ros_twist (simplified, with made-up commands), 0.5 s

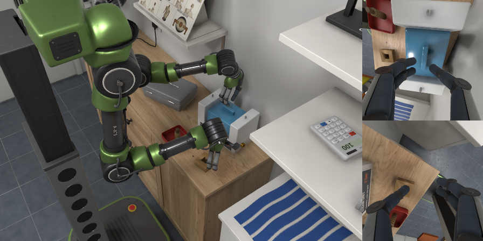R 405 -267 142, -6 -4 -100, -80 -60 7, 54, tips 0 -36 145, 12 36 146, -12 35 146. L 623 -77 212, -10 -1 -100, 98 15 -10, 26, tips 0 22 145, 12 -21 147, -12 -21 147. Base. Camera -162 -921 1232, 38 60 -71, 84 -55 -2

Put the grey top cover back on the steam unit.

right_twist: {linear: {x: 0.000, y: 0.000, z: 0.000}, angular: {x: 0.00, y: 0.00, z: 0.00}}
right_gripper: {position: 0.054}
right_thumb: {thumb_x: 0.000, thumb_y: 0.000, thumb_z: 0.000}
right_index: {index_x: 0.000, index_y: 0.000, index_z: 0.000}
right_middle: {middle_x: 0.000, middle_y: 0.000, middle_z: 0.000}
left_twist: {linear: {x: 0.000, y: -0.001, z: 0.070}, angular: {x: 0.00, y: 0.00, z: 0.00}}
left_gripper: {position: 0.027}
left_thumb: {thumb_x: 0.000, thumb_y: 0.000, thumb_z: 0.002}
left_index: {index_x: 0.000, index_y: 0.000, index_z: 0.000}
left_middle: {middle_x: 0.000, middle_y: 0.000, middle_z: 0.000}
cmd_vel: {linear: {x: 0.000, y: 0.000}, angular: {z: 0.000}}
